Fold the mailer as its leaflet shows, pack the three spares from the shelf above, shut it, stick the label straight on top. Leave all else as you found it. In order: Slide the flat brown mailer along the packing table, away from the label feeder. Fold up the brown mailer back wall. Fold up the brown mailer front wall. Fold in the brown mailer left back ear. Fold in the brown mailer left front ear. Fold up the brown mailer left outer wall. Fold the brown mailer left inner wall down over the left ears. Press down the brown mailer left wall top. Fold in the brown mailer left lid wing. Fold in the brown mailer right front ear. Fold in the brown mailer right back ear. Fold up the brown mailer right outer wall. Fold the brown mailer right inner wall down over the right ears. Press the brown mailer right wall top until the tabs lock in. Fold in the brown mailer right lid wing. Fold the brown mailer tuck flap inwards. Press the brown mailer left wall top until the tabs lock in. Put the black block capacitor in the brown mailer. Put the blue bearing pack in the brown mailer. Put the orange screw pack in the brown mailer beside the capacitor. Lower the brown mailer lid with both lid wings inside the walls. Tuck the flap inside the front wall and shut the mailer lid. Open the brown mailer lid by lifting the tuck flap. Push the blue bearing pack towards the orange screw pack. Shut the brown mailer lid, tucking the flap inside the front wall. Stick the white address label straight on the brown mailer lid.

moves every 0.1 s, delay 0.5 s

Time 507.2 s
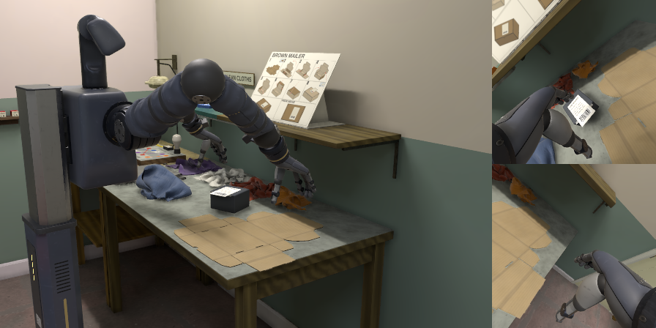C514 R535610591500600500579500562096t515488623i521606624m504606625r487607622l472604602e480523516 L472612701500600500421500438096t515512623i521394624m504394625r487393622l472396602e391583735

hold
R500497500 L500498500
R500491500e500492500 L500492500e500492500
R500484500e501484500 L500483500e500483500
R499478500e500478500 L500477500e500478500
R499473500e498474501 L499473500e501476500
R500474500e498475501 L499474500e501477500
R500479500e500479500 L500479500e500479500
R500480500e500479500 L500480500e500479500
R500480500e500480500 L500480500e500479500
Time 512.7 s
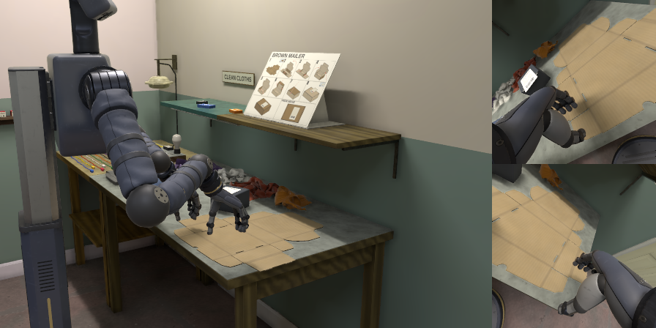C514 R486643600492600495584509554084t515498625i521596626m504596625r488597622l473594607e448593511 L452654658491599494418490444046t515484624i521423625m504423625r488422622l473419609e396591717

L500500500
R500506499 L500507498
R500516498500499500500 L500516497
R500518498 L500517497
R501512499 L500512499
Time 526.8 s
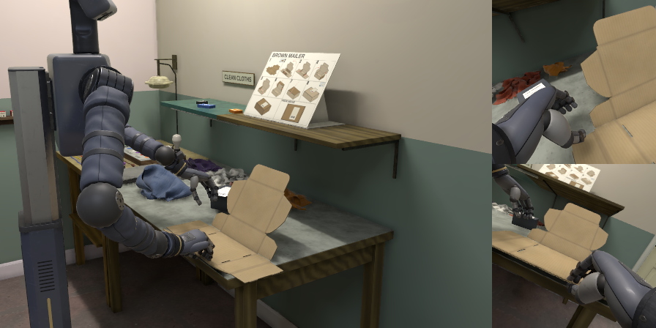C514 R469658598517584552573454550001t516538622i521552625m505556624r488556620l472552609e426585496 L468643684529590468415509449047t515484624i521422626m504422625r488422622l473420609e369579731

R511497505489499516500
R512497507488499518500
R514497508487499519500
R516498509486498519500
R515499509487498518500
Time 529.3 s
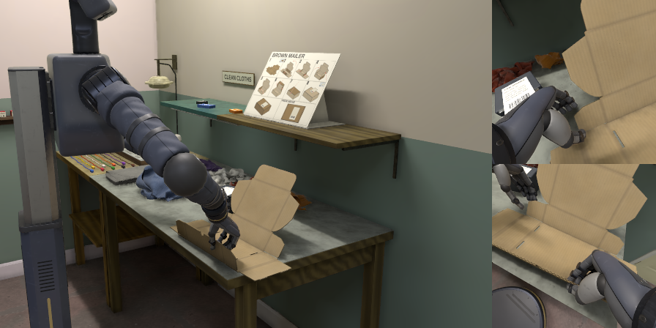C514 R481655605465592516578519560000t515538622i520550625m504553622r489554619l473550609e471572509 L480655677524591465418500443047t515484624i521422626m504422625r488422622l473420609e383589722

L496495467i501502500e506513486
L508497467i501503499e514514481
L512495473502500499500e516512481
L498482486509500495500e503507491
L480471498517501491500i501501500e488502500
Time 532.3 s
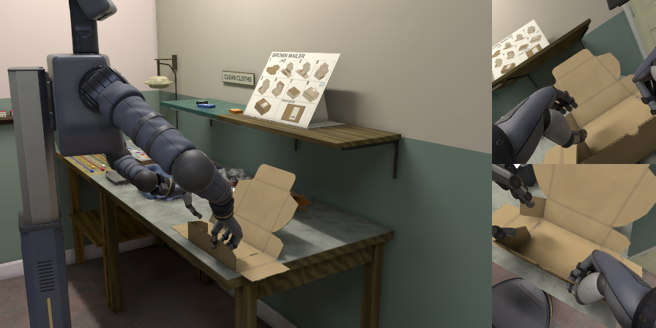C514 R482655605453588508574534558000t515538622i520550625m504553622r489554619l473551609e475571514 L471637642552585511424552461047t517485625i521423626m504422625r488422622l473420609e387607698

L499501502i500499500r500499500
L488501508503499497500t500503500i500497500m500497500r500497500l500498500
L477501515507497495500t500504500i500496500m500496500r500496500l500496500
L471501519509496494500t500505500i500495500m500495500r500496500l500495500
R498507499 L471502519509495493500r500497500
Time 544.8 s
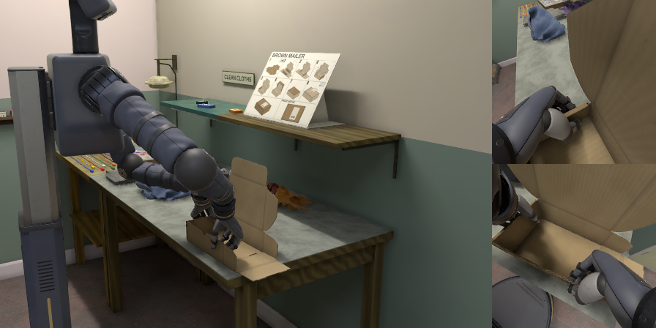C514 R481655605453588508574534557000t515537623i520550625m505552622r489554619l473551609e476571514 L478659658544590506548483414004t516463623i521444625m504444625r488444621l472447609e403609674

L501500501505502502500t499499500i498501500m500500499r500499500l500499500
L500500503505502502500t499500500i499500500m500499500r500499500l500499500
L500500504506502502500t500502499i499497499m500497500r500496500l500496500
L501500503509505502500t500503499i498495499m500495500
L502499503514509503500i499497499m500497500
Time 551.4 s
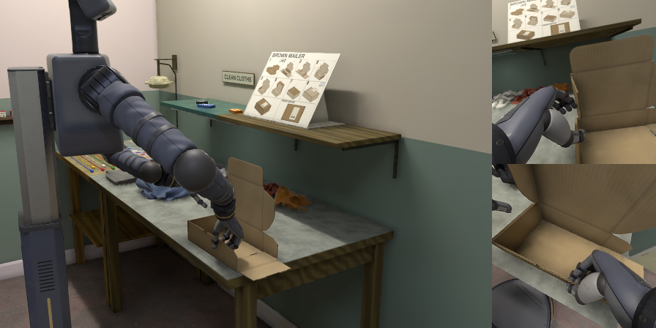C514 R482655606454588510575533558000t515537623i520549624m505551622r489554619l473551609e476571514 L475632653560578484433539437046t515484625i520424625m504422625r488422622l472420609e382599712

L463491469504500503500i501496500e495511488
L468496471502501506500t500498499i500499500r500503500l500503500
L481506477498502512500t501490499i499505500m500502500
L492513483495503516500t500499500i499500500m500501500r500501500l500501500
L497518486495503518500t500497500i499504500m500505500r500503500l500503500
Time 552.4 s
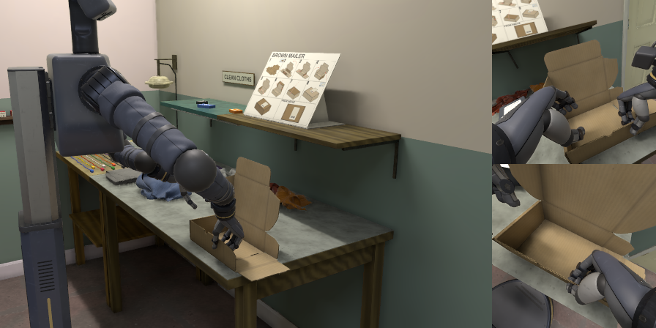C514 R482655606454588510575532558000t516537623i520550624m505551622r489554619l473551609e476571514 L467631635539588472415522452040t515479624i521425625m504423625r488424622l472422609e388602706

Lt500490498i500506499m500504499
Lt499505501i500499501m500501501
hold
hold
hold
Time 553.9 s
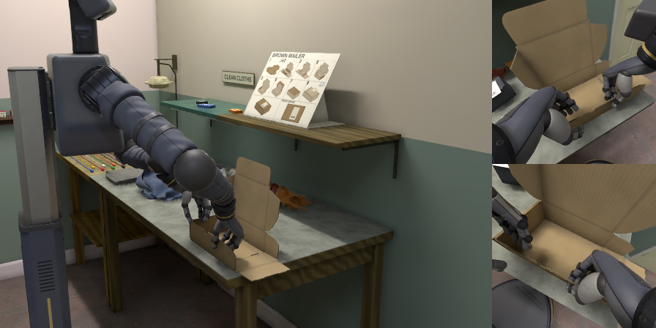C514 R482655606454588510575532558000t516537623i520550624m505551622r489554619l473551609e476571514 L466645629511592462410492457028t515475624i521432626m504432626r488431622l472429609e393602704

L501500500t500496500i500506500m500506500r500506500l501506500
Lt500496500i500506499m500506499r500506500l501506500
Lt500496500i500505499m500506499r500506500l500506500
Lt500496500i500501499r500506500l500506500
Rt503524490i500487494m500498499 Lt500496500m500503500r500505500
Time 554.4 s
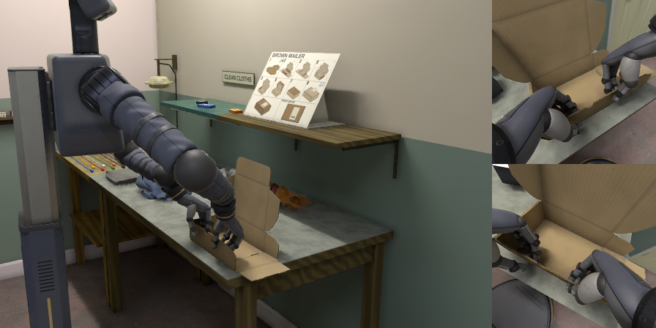C514 R482655606454588510575532558000t516537623i520550624m505551622r489554619l473551609e476571514 L467653628509592461410491458010t515468624i521442626m504442626r488440622l472439609e393603702

R498507498t501509497i500495498m500499500 Lt500495500i500499500m501500500
R498505498t500499500i499501500m500501500r500501500l500501500 Lt500494498i500503499m500502499r500504500l500503500
R498503499t498498500i496503500m500502500r500502500l500502500 Lt502480492i499510496m501505497
R499498498t499497500i498503500m500504500r500504500l500504500 Lt504468483i499517492m500509495
R501483496t499497500i500504500m500505501r500505500l500505500 Lt505465481i499517492m501510495r501507497
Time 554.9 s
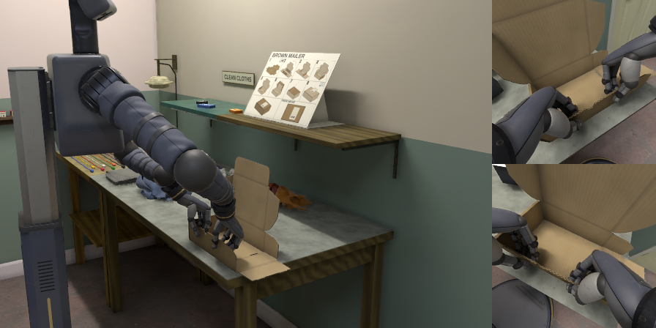C514 R482655606454588510575533558000t516537623i521549624m505551622r489554619l473551609e476571514 L467653628509592461410491458001t515463624i521446625m504448625r488448622l472447610e393603702

R504468493t499488501i500520501m500515502r500511501l498516501 Li498517492m501511494r501508496l500501500
R505461492t499482501i500523500m500518503r500516502l499521501 L500503500
R507463491501500499500t499485501i500521500m499516502 L500506500
R517480490508501494500i501510499m499512501r499512501l500512500 L499507500
R528498489515502489500i501503500l500507499 L499509500
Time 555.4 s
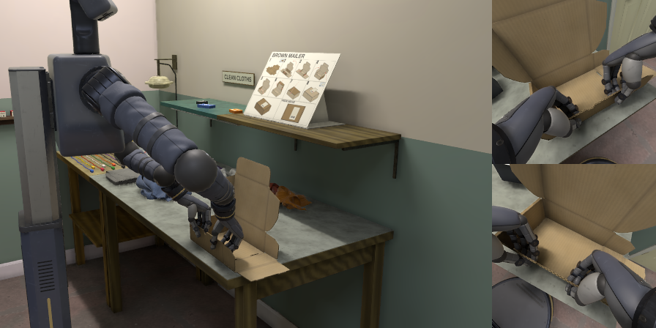C514 R482651604453588508574534557008t516532623i520555625m505556622r489559619l473556609e476570513 L468653628509592461410491458000t515461624i521448624m504449625r487450623l472450610e393603702

R534508487518503487500 L499509500
R536509487519504486500 L499509500
R537509488519504485500r500501500
R536509490518503485500
R536510492518503485500
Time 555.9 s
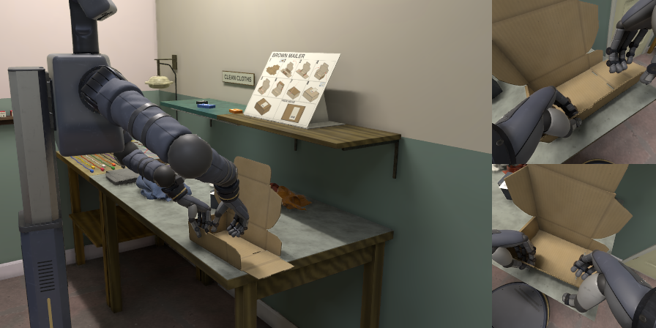C514 R490639600462590519578521559046t515516624i521578625m504576625r488576621l472578610e472560503 L468654628510591461409492458000t516461624i519448624m506449624r487453621l472450610e393603702

R536511495518503487500
R539513504511502492500
R540511515
R527506514
hold
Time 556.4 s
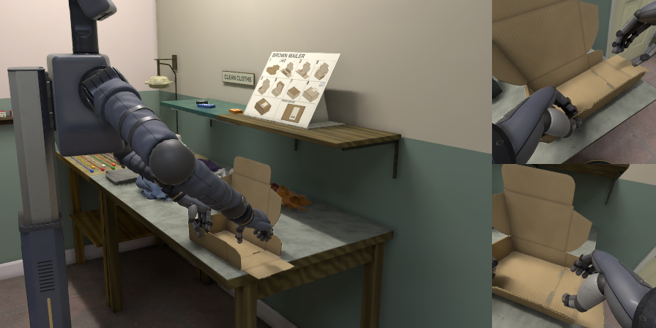C514 R512644595491584554581474553047t515516624i521578625m504578625r488578621l472580609e463566499 L468654628510591461409492458000t516461624i519449624m506449624r487453621l472450610e393603702

R501501500 L498509500t504465481m499509496r502504498
hold
hold
hold
R500512509498497504500
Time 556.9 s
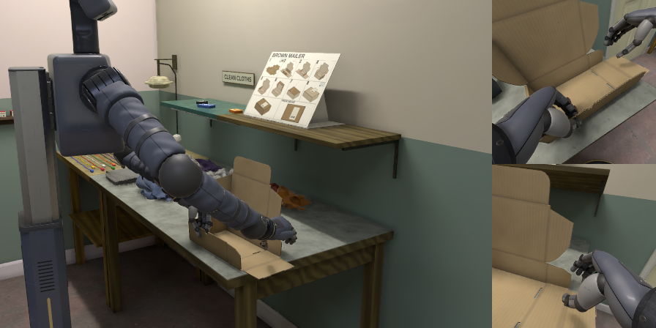C514 R525648599495580559580467551047t515516624i521578625m504578625r488578621l472580609e468572507 L468654628510591460409492458000t516461624i519449624m506450624r487453621l472450610e393603702

R498522514496495507500
R491519507496495506500
R480512497497497504500
R471505494
R467501497
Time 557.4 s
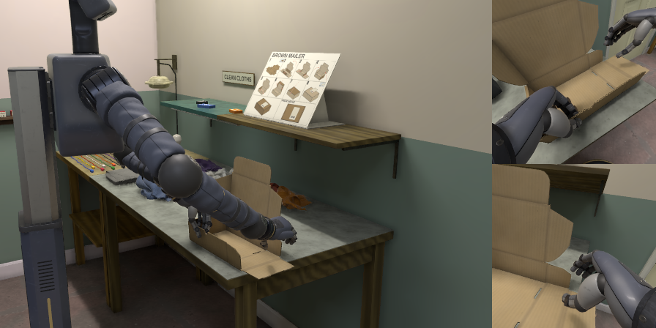C514 R524651601491581558580471553047t515516624i521578625m504578625r488578621l472580609e470572509 L468654628511591461409493458000t516461624i519449624m505450624r488452621l472450610e393603702

R468499506
R472499516
R478501525
R485502530
R496501533
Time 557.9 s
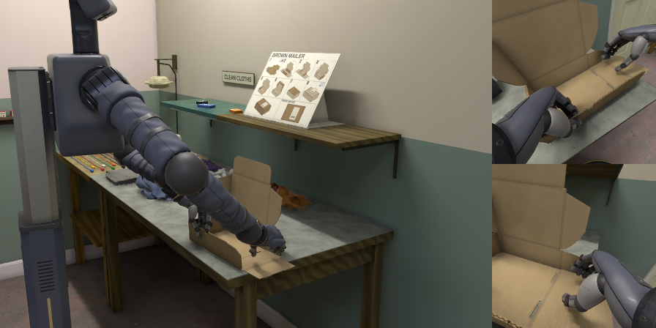C514 R512655601485582555579477557047t515516624i521578625m504578625r488578621l472580609e469573508 L468654628511591461409493458000t516461624i519449624m505450624r488452621l472450610e393603702

R503501529
R497501507499500498500
R488499483498500497500
R491493470498501497500
R500486470498501497500
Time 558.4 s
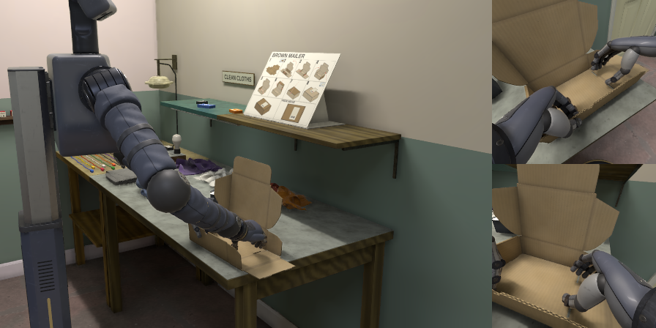C514 R502655616485582555579477557047t515516624i521578625m504578625r488578621l472580609e462583510 L468654628511591461409493458000t516461624i519449624m505450624r488452621l472450610e393603702

R505481473499501497500
R506477476499500498500
R505474478
R504474481500500499500
R498483484499501494500
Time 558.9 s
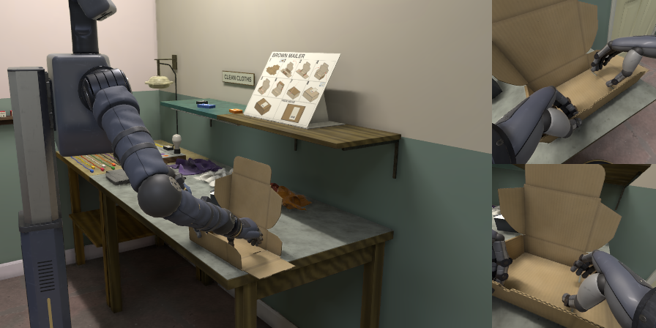C514 R500652607490585552578475557047t515516624i521578625m504578625r488578621l472580609e456581504 L468654628511591461409493458000t516461624i519449624m505450624r488452621l472450610e393603702

R493493487497501487500
R490499488495501483500e457518492
R490502487494502480500
R491508488495502482500
R495519490497501490500
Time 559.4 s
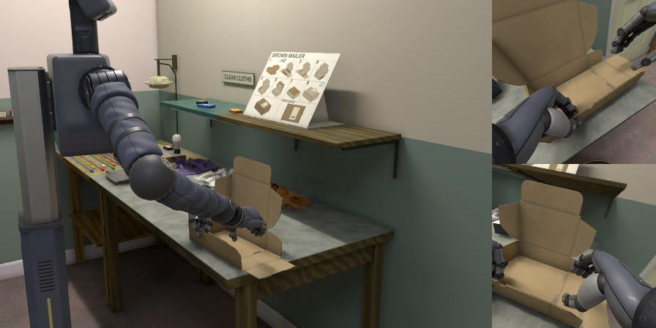C514 R501639596495586551577471557047t515516624i521578625m504578625r488578621l472580609e452570494 L468654628510591461409492458000t516461624i519449624m505450624r488453621l472450610e393603702

R503524498499500496500
R513520508
R519512518
R519505524
R513501528
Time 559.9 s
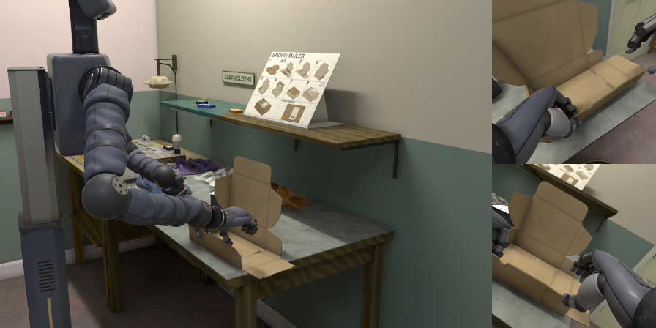C514 R497642589522588543567455558047t515516624i521578625m504578625r488578621l472580609e429581494 L468654628511591461409493458000t516461624i519448624m505450625r488452621l472450610e393603702

R504500531
R494501531t502502500
R486501529
R479500524
R474500518t503502500
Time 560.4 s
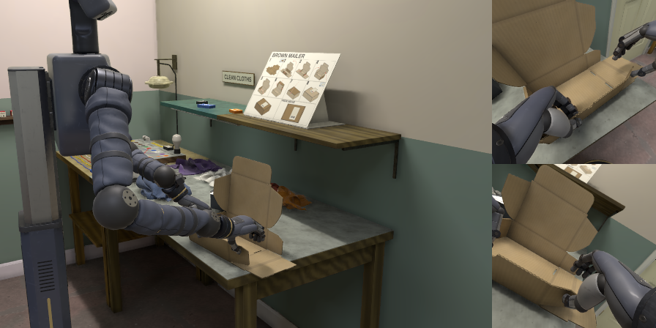C514 R505648600523587543567454559048t513515624i521578625m504578625r488578621l472580609e436589502 L468654628511591461409493458000t516461624i519448624m505450624r488453621l472450610e393603702

R476494510500500499500t504500500
R490476500501498496500
R501468495501497495500t503497500
R504480496501498497500t500498500
Rt499499500
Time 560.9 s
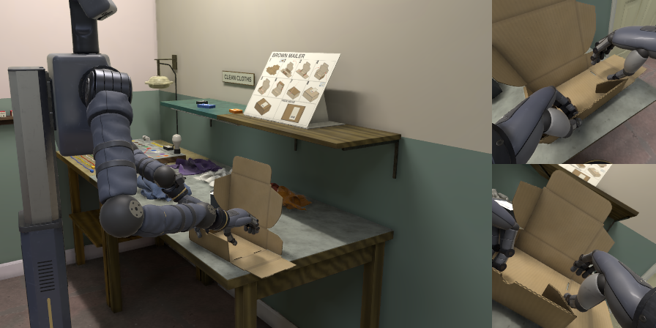C514 R496648612523587543567454559045t514518624i521578625m504578625r488578621l472580609e433597509 L468654628511591461409493458000t516461624i519448624m505450624r488453621l472450610e393603702

hold
R501501500t498500500
hold
hold
R502501500
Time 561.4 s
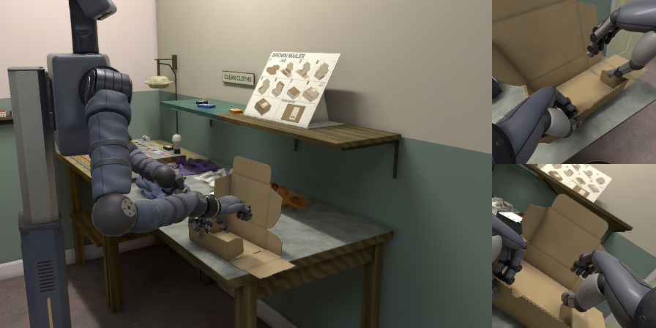C514 R494638612526586545562450560047t517516624i521578625m504578625r488578621l472580609e432594505 L468654628511591461409493458000t516461624i519448624m505450624r488453621l472450610e393603702

R503502500
hold
hold
hold
R519505490502499510500
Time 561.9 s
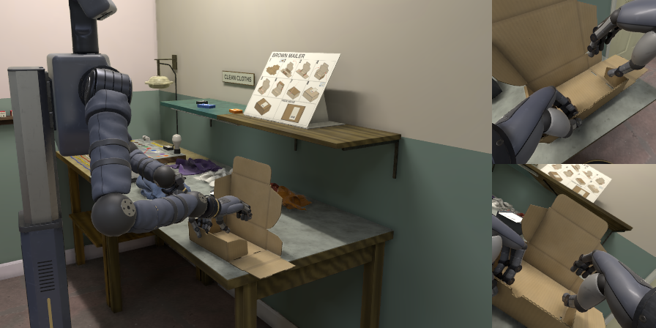C514 R494638612526585545562450560047t515516624i521578625m504578625r488578621l472580609e432594505 L468654628511591461409493458000t516461624i519448624m505450624r488453621l472450610e393603702

R536509481504498519500
R540509478504499519500
R532507482503499516500
R525505486503499514500
R525505488502500512500
R527508492502500511500
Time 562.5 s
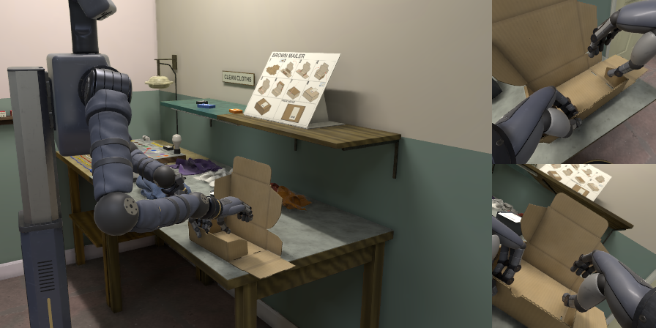C514 R499639609518587547566454560047t515516624i521578625m504578625r488578621l472580609e444586502 L468654628511591461409493458000t516461624i519448624m505450625r488453621l472450610e393603702

R528509495502499510500
R529509498501499509500e533482522
R530511509
R526516518500500502500
R511522516
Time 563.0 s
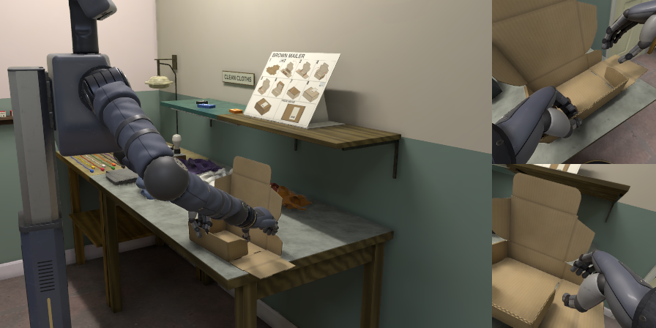C514 R515644601491584553576471558047t515516624i521578625m504578625r488578621l472580609e468568504 L468654627511591461409493458000t516461624i519448624m505450624r488453621l472450610e393603702

R493525506
R479517494
R473506488
R469500490
R467498498
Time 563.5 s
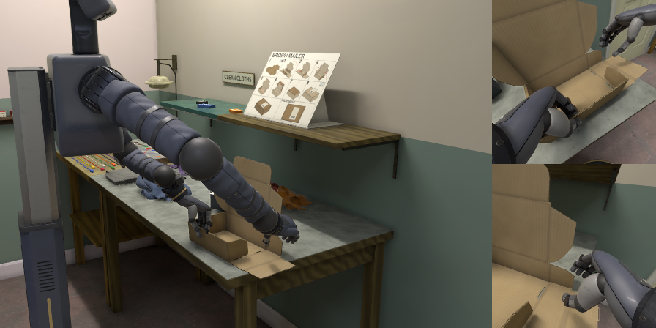C514 R528650605484582554578477558047t515516624i521578625m504578625r488578621l472580609e480567517 L468654627511591461409493458000t516461624i519448624m505450624r488453621l472450610e393603702

R469498508i500497500
R472500517
R479501525i500497500
R486501531
R496502534
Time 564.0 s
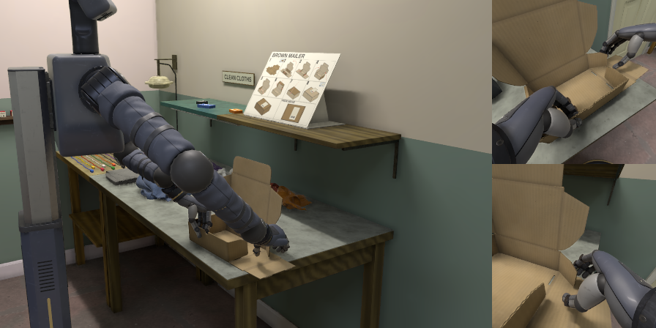C514 R515655602484583554578477558048t515516624i521580625m504578625r488578621l472580609e470572509 L468654627511591461409493458000t516461624i519448624m505450624r488453621l472450610e393603702

R501501530t501500500
R497491511499499496500
R490480494498499493500i500501500
R490471488497500492500t501499501i500502500
R493469491498500491500
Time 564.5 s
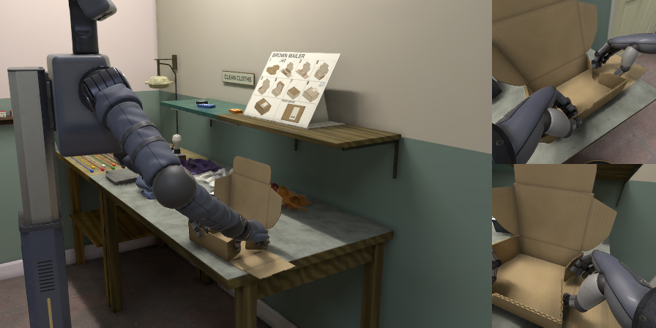C514 R503655616484583554578477558046t514516624i521576625m504578625r488578621l472580609e465582512 L468654627511591461409493458000t516461624i519448624m505450624r488453621l472450610e393603702

R495477493498500488500
R495486493498500485500
R495490491498500484500t500500499
R495491491498501485500
R497495494499501491500
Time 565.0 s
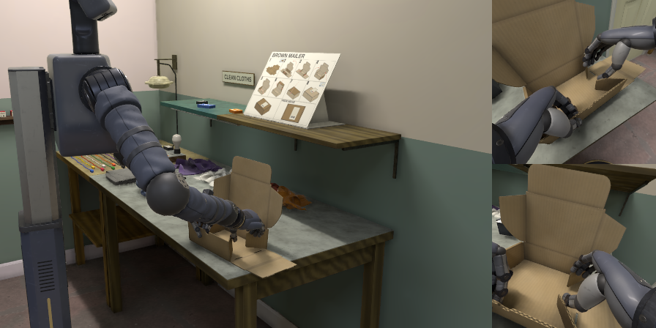C514 R500645616492586551575471560046t515516625i521577625m504578625r488578621l472580609e458583506 L468654628511591461409493458000t516461624i519448624m505450625r488453621l472450610e393603702

R500499499500500497500
R502501501
hold
hold
hold
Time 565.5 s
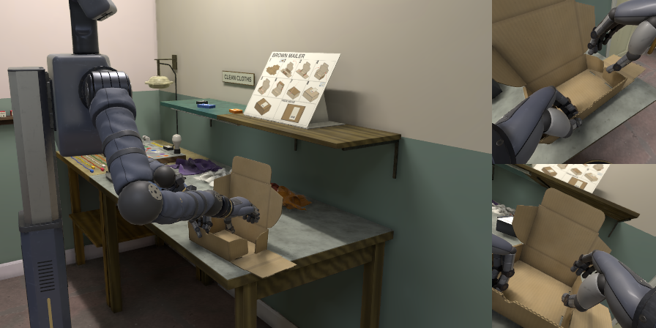C514 R498638611515587548566455560047t515516624i521578625m504578625r488578621l472580609e443587502 L468654628511591461409493458000t516461624i519448624m505450625r488453621l472450610e393603702

R500500500
R500500501
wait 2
R501501497500500499500 L498508500
R506501479502498492500 L497504500
R510503460505496484500t500498500i500502500m500503500r500502500l500503500 L498498501500499503500
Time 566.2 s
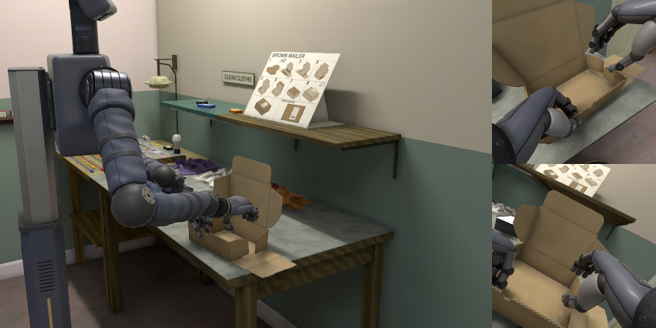C514 R498638611516586548565454561047t515515624i521578625m504578625r488578621l472580609e443588503 L468654628511591461409493458000t516461624i519448624m505450625r488453621l472450610e393603702

R510505451505495480500 L502490503496499507500
R509509450506494480500t500496500i500504500m500504500r500504500l500504500 L506483505491500511500
R510518453510493483500t500496500i500504500m500503500r500504500 L508481508490501513500e516484514
R511528457513493487500l500502500 L509483508490500512500e516485513
R509532463514493490500 L507489505494500508500e510491507
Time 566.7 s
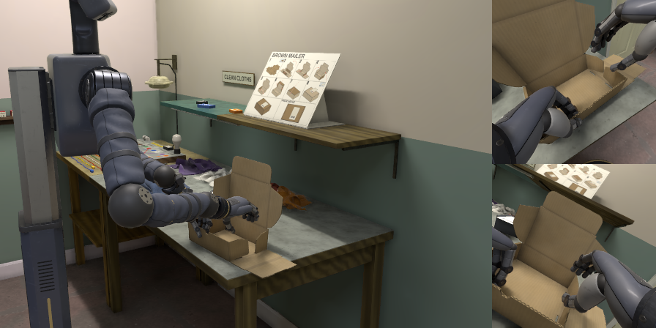C514 R500638606522584550560448561048t515515624i521578625m504578625r488578621l472580609e435587499 L468654628510592461410492458000t516461624i519448624m505449625r488453621l472450610e393603702

R508532468514493492500
R508525479512494494500
R510514498
R513506511
R514502514
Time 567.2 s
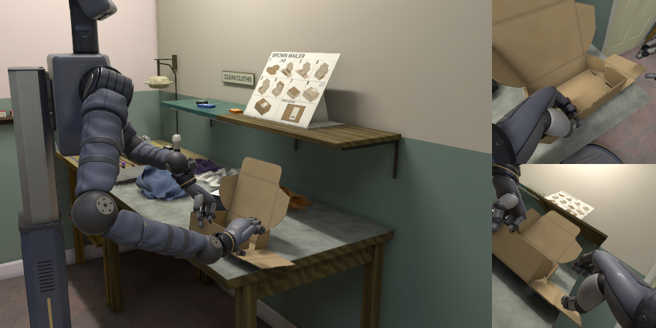C514 R506648579539561569530421553057t515511624i521583625m504582625r488583621l472585609e423595505 L471645630493585448413469461000t516461624i519448624m505449625r488453621l472450610e399597707

R515501513
R516501512
R513500510 L498504499501500498500
R506500506 L494512496505500493500
L491518493509500490500
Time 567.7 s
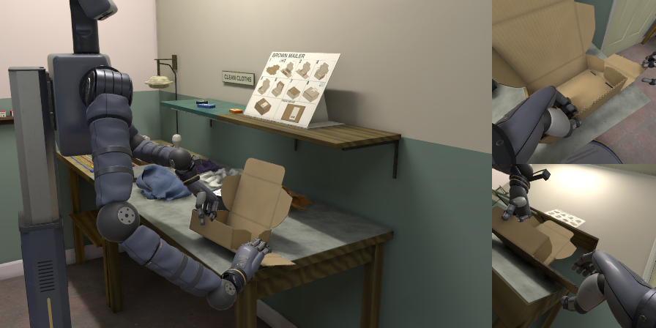C514 R511655577538551577523414545057t515511624i521583625m504582625r488583621l472585609e433601516 L471644630493585448414469461000t516461624i519448624m505449625r488453621l472450610e399597707

L490519492510500488500
R499493501499501501500 L493518494508500490500
R498478506497504502500 L496516497504500495500
R496466511495507505500 L499512499e500502497
R493464515493508509500t500501501
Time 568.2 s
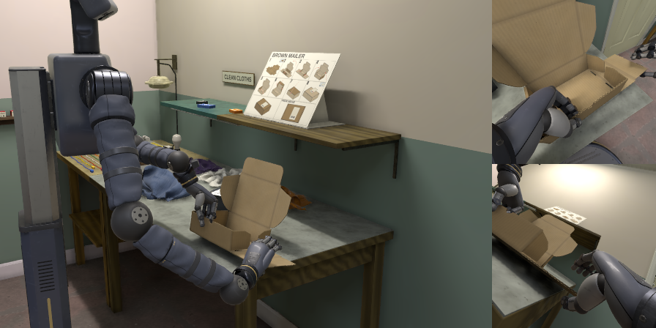C514 R517655582538551577523414546057t515510624i521583625m504582625r488583621l472585609e437602519 L469649629501589454411480459000t516461624i519448624m505449625r488453621l472450610e396600705

R494469517493510513500
R496476518494512516500t500502501
R496481518495513518500t500503500
R497487516496513519500
R498492514498513519500t501503500
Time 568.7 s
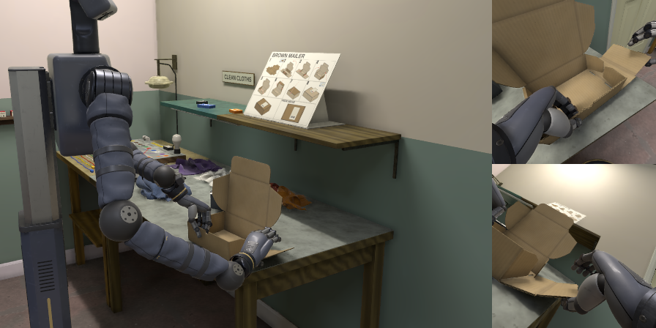C514 R515643586540560569534420549059t515509624i521583625m504582625r488583621l472585609e429597508 L468654628511591461409493458000t516461624i519448624m505450624r488453621l472450610e393603702

R499495513499514519500
R499498512500514519500
R500500511500514518500
R500501511501515518500
R500502510501516517500t502501499
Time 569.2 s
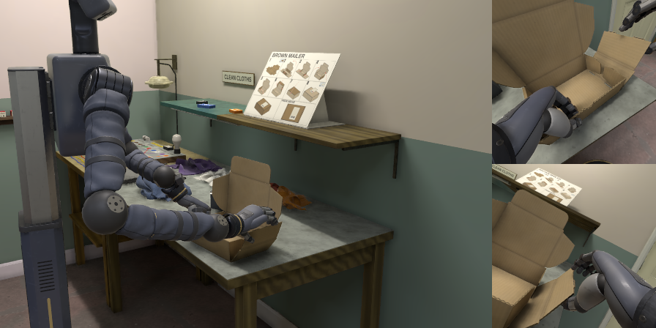C514 R513635593532576556566439545057t514510625i521583625m504582625r488583621l472585609e430590501 L468654628511591461410493458000t516461624i519448624m505450624r488453621l472450610e393603702

R500503509501517517500
R500503509502517517500t502500499
R501503508501513513500t502499500
R501502504500506507500t502498500
R501501501500502502500t502498501
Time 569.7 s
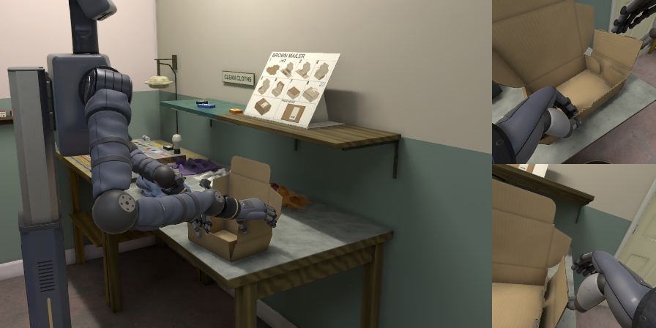C514 R511635599518585550593469519056t514512625i521583625m504582625r488583621l472585609e433594506 L468654628511591461410493458000t516461624i519448624m505450624r488453621l472450610e393603702

Rt502498501
Rt501498501
Rt501498500
R500502503500503503500t501497500e503502504
R499506509502509511500t500497500
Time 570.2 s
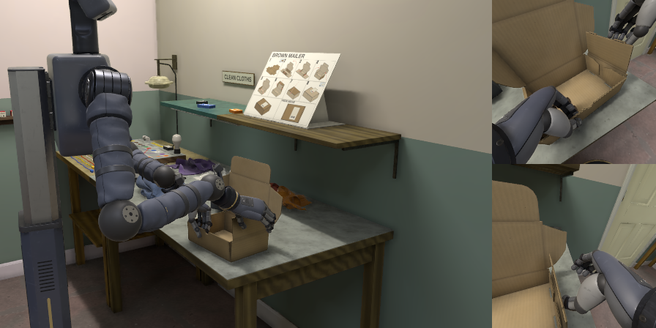C514 R511636602510586549599487501055t515512624i521583625m504582625r488583621l472585609e433600513 L468654628511591461410493458000t516461624i519448624m505450624r488453621l472450610e393603702

R499509514503514516500
R498511516503515518500
R497512517502517517500
R497515517501520513500t503497500
R497518516500522509500
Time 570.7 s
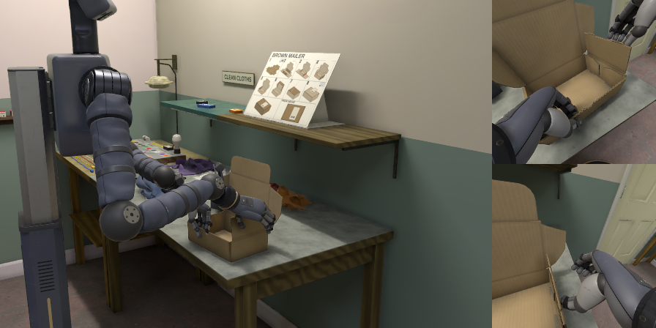C514 R510637604508586550600494495057t515511624i521583625m504582625r488583621l472585609e434602516 L468654628511591461410493458000t516461624i519448624m505450624r488453621l472450610e393603702

R498520515499522507500t503497500
R500521513498521506500e492510538
R503522510497518503500e498506530
R504520507496515500500t499503500i500499500r500497500l500497500e504502519
R503517505494511498500t499516499i500493500m500497500e509500510
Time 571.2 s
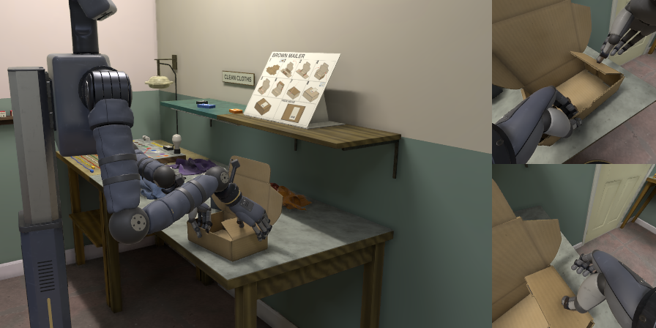C514 R509643612502585552590520462057t515511624i521583625m504582625r488583621l472585609e432611536 L468654628511591461410493458000t517461624i519448624m505450624r488454621l472450610e393603702

R503514504493507497500t499517499m500496500r500494500l500495500e513498505
R503515503493505496500t500510500i500496500m500498500l500496500e514498503
R505516502492505495500t501503500i500501500e512498505
R505517502492504494500t500505500i500497500m500496500r500494500l500494500e510499508
R504514502493502495500e508499507
